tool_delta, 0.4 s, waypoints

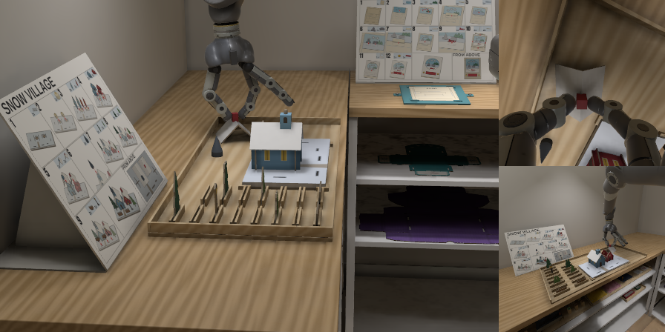R -44 456 1842, 7 100 2, 98 -7 20, 14, tips 0 -20 176, 30 125 157, 0 17 178, -30 124 157. Base. Camera 531, -1 31 95, 100 2 0

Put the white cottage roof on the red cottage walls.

R500500500500500500486t500522490i500493506m500467484r500496504 B500500500
